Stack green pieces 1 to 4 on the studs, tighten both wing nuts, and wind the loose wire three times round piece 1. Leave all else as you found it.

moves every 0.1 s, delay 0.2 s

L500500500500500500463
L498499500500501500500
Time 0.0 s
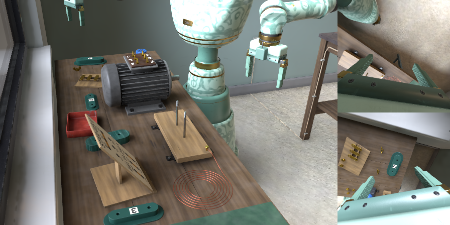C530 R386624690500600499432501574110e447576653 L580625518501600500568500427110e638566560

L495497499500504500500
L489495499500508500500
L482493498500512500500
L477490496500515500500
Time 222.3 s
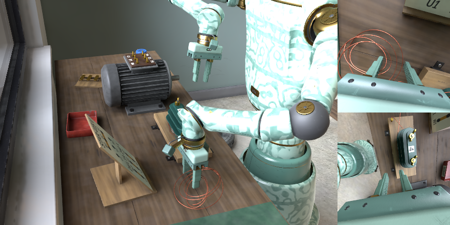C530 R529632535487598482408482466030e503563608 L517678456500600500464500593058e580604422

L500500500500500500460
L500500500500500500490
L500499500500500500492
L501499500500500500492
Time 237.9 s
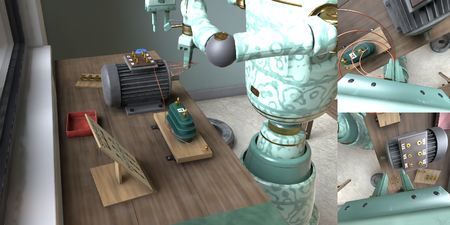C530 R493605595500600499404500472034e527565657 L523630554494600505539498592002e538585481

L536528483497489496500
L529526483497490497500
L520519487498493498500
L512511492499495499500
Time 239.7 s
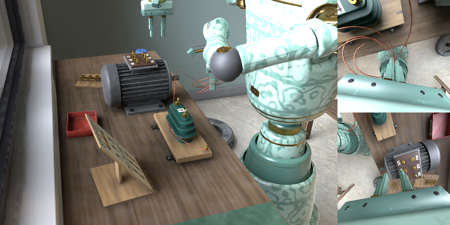C530 R490605573500600500402500481031e512561638 L541645545500600500520500598002e540591473

R500502453501506501500
R506503455502506501500
R512506459502507501500
R517508462503507501500
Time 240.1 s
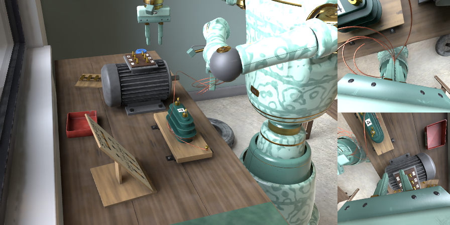C530 R488606552500600502401500490031e505558619 L541645545500600500520500598002e540591473

R520509465504507500500
R522510466504507500500
R522510466504507501500e500498461
R521509468504507501500e502499460
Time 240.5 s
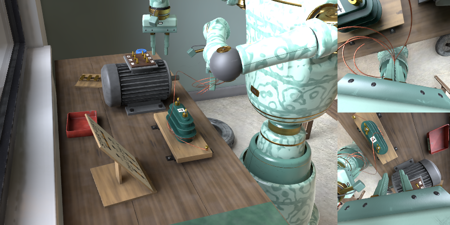C530 R496609536500600508400500500031e504556602 L541645545500600500520500598002e540591473

R519508471503506500500
R514506479502505500500
R509504487501503500500
R504501494
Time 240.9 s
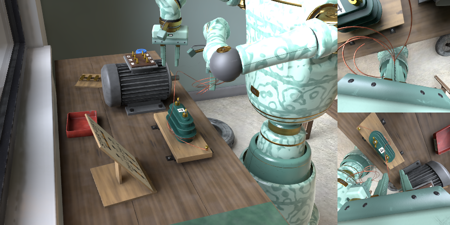C530 R504613523501599514401499510031e505555587 L541645545500600500520500598002e540591473

R501500498500500500500
hold
hold
R501504500
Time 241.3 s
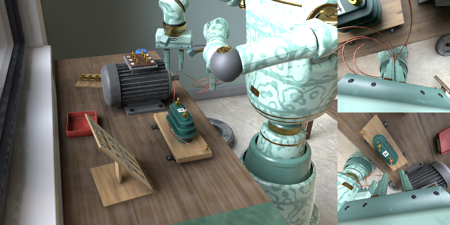C530 R505614520501599514401499512031e505555585 L541645545500600500520500598002e540591473

R502509500
R502515499
R502519498
R502521498
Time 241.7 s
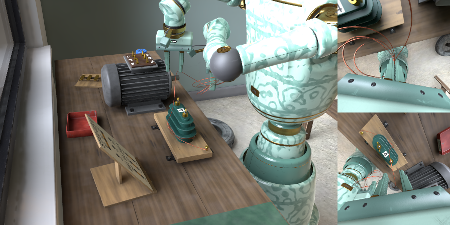C530 R506617520501599514401499512031e505557585 L541645545500600500520500598002e540591473

R502519498
R502516498
R502512498
hold
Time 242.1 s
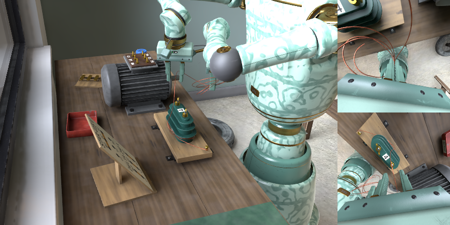C530 R506626519501599515401499512031e504563583 L541645545500600500520500598002e540591473

R501501500
hold
R500500500500500500469
hold
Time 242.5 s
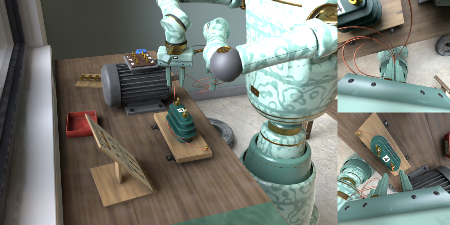C530 R506628519501599514401499512031e504564583 L541645545500600500520500598002e540591473

hold
hold
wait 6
R494500504499501500500 L499497500500498500500
R486502507499502500500 L498495500500496500500
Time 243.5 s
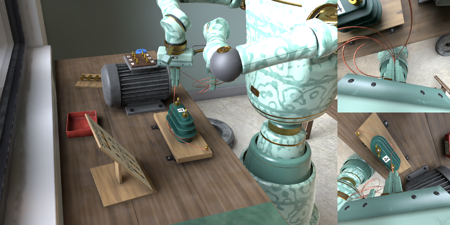C530 R506628519501599514401499512000e504564583 L541645545500600500520500598002e540591473

R477505511498503501500 L496492500500493500500
R472508515498504501500 L494490500500491500500
R471511518498506501500 L492488499500490500500e498491500
R473514519499506502500 L491488500500489500500e498491500
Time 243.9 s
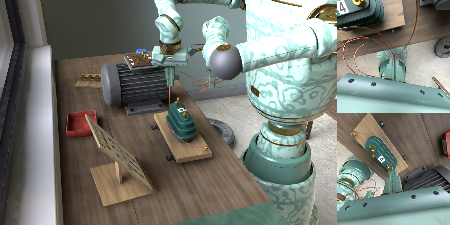C530 R499630522501599512401499515000e503567589 L540643545499600500513500599002e539587472

R475517519500506502500 L489488500500488500500e498489500
R477519519501507503500 L488488500500488500500
R481522519502507503500 L488489500500489500500
R484525518503507503500 L488490500500490500500
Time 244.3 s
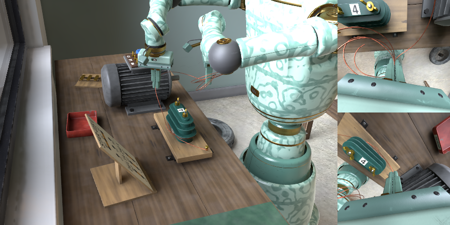C530 R487636531500599511403498524000e502572595 L535638545500600500496500600002e538583472

R488526519503507503500 L489492500500492500500
R491527519503506503500 L491495500500493500500
R495527518502506503500 L492497500500495500500
R497527517502506503500 L493497500500496501500
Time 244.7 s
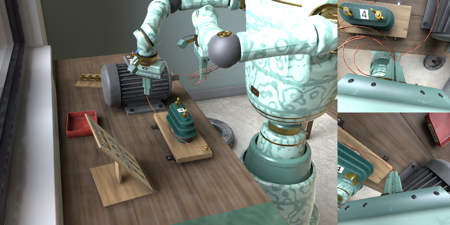C530 R481647538498599515406493534000e502578599 L530634545500600500483500599002e538580473

R498526514502505503500 L494497500499496501500
R500526512503505503500 L496498500499496500500
R502526510503505503500 L497499501500497500500
R504524507503505503500 L497500501500497500500
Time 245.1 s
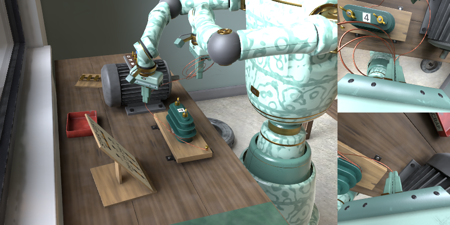C530 R480659545495598518409488540000e503584601 L527633545500600500476500597002e537578473

R505519505502504502500 L498500501
R504514504502503502500 L499499501500498500500
R502507503 L500499501
hold
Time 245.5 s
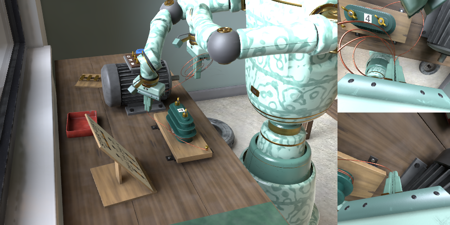C530 R482669547494597522412484546000e504589600 L526633545500600500473500596002e537578474

hold
R504500504 L504499500
R510500507500501500500 L507499499
R517499509499502500500 L511499497
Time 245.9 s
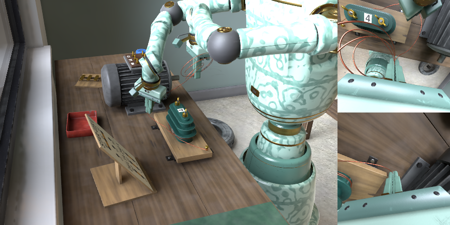C530 R482670548493597523413483546000e504589600 L526633545500600500472500596002e537578474

R522499510498504501500 L515500495
R525499510497505501500 L517500493
R527499508495506501500 L517500491500501500500
R528499506493509501500 L517502488
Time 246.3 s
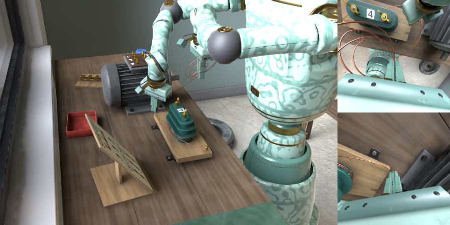C530 R490670551493598520415484550000e504588607 L531633544500600500472500596002e538577471

R528499504491511502500 L517504485500502500500
R527499502490512502500 L516505482500503500500e505507482
R526499500489513502500 L515506480499503500500
R523499498489513502500 L515507478499503500500
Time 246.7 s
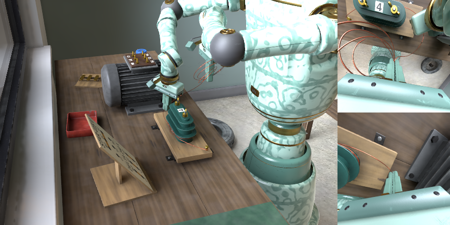C530 R501670553493599510423488563000e506589616 L538634538500600501475499597002e539578464

R520499496489513502500 L514507476500503500500
R518499495490513501500 L512508475500503500500
R516499494491513501500 L511509475499503499500
R515500493492512501500 L510510475499503499500
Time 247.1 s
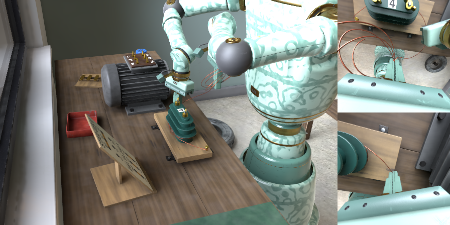C530 R510670552490599496437497578000e508591623 L544637528499600501479499598002e543581454

R514500492493511500500 L509510474500504500500
R514500491494511500500 L508511474500504501500e518515474
R514500490495511500500 L508513474499503500500
R512500490495510500500 L507515475499503500500
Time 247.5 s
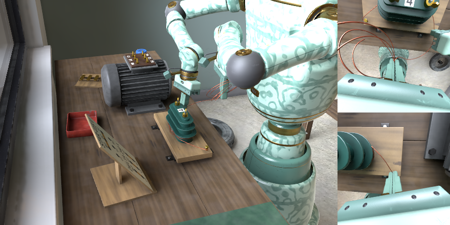C530 R516670548487598486452506588000e509595624 L548642517500600501485499599002e550586443

R511500490495509500500 L506515475500504500500
R510500489496509500500 L506516475500504500500
R509500488497508500500 L505517475500504500500
R507499489498507500500 L504518476499504500500
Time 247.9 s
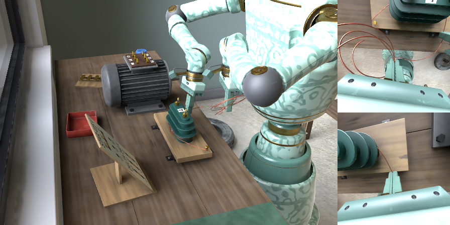C530 R520670544484597481466512593000e510599621 L551649506500600500490500600002e560592432

R505499489498506500500 L504518476499504500500
R504500489499506500500 L502519477499504500500
R504500490499506500500 L501520477498504500500
R503499490499505500500 L499521478497504500500
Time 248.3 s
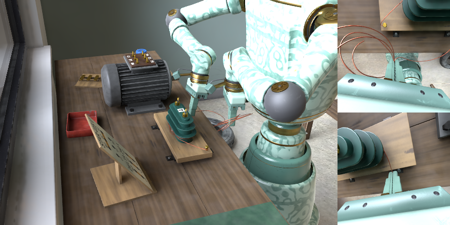C530 R523670539482596480476515596000e510601616 L552657495500600500496500600002e571597424

R502499491498504500500 L499521479497504500500
R502499491498504500500 L498522479498503499500
R502500491499504500500 L497521480498503499500
R501500493 L497517484498503500500
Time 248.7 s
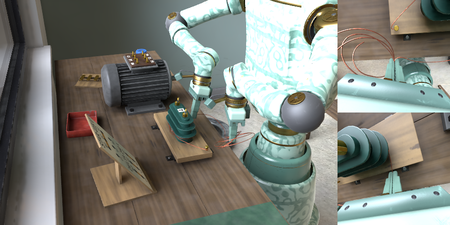C530 R524670535481596480484517597000e510603612 L552666486501600496503504600002e578600421

R501499496500501500500 L498513489498502500500
R501499499 L499506494498501500500
hold
R501500500
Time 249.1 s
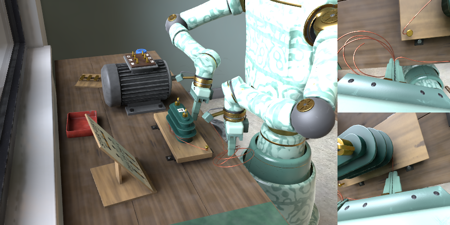C530 R524670533480596480488518598000e509604610 L550673480502600494506506600002e581602420

L501500500
hold
hold
R501499500500499499518
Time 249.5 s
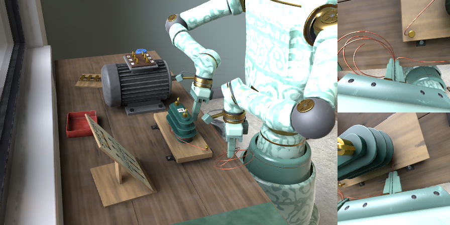C530 R524670533480596480488518598000e509604610 L550673480502600493507507600002e581602420

hold
R500499500500500500500
hold
hold
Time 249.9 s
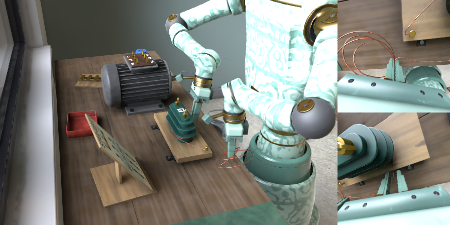C530 R524670533481596480488518598018e509604610 L550673480502600493506507600002e581602420

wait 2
R501497501
R502493502
R502489503
R502487503
R502489502
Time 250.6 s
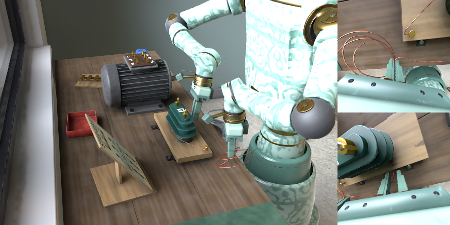C530 R525668533481596480488518598018e509602611 L550673480502600493506507600002e581602420

R502492501
R501495501
hold
hold
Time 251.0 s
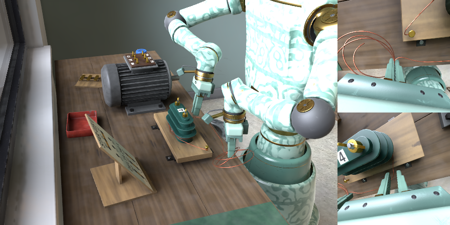C530 R525664534481596480488518598018e508600611 L550673480502600493506507600002e581602420

hold
R501495501500499500500
R502489502500497500500 L500499499
R503480505501493500500 L501499496
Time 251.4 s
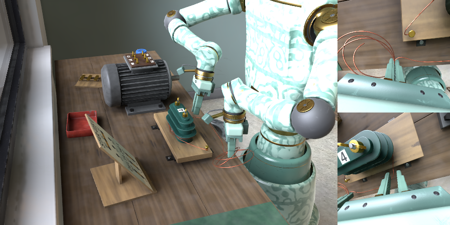C530 R525663534481596480487518598018e508600611 L550673480502600493506507600002e581602420

R503472507502490500516 L503500491500501500500
R503467509503488501500 L504500487
R502467510504485501500 L504500485500501500500
R500473510504483501500 L504500484500502500500
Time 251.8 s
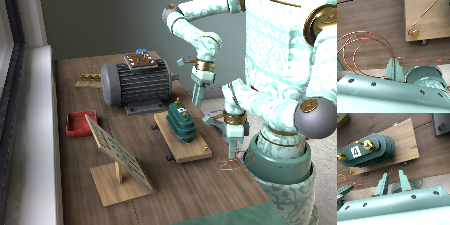C530 R527652537483596480474515595034e506591613 L551673476502600493507507600002e584601418

R498480509503483501500 L504500485
R498483509503483501500 L504500487500501500500
R497483509503483501500 L504500488
R497483509503483501500
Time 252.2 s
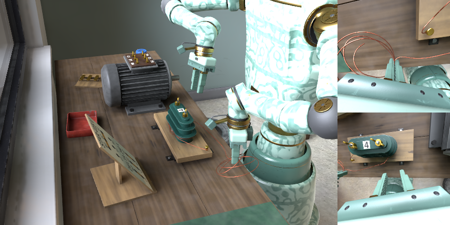C530 R526642541486597480450510586034e505583618 L553673470501600494509506599002e590599415

R497484509503483502500
R497485508503484502500 L501500498
R497486507503485501500
R498489506502489501500
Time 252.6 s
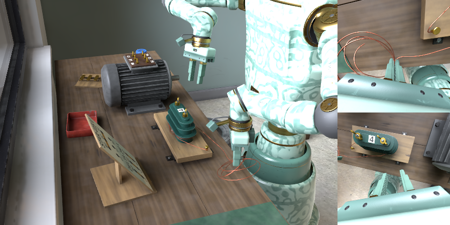C530 R525636545489598481430506571034e506578623 L553673469501600494510506599002e591598414

R499493504502493501500
hold
R500499500500499500500
hold
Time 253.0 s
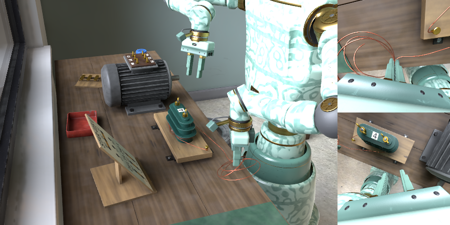C530 R524632547490598483422503563034e506576625 L553673469501600494510506599002e592598414

hold
hold
L498496496
L494491494500501500500
L490487492501500500500
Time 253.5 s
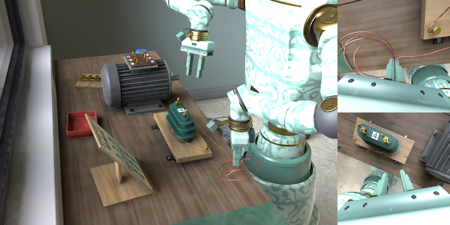C530 R524632547490598482422504562034e506576625 L553673469501600494510506599002e592598414

L487485491502500500500
L483488489
L479493488
L475498488
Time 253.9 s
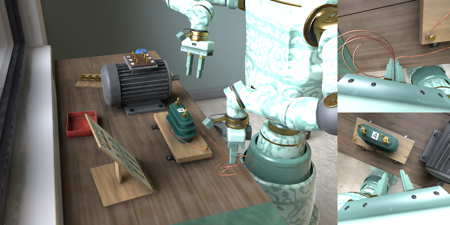C530 R524632547490598482422504562034e506576625 L548668466501600497510503599002e591594413

L473501488500499501500
L472503490
L471504492
L471506494499500500500
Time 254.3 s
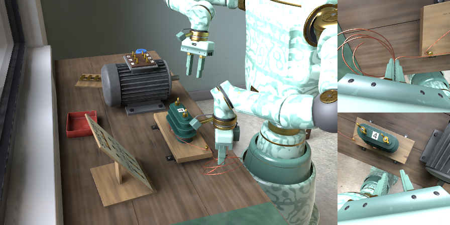C530 R524632547490598482422504562034e506576625 L537667462501600497510503599002e587594414

L470506496
L470504499499498501500
L470502502500497501500
L470502504500496501500
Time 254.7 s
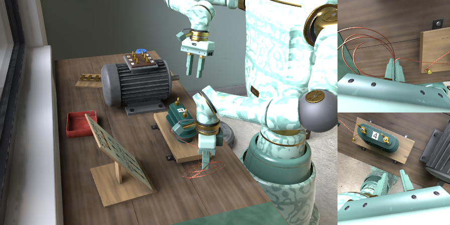C530 R524632547490598482422504562034e506576625 L525670460502600497510503599002e579597419

L471502506499496501500
L472501509499494501500
L473500512500492501500
L474500514500491501500
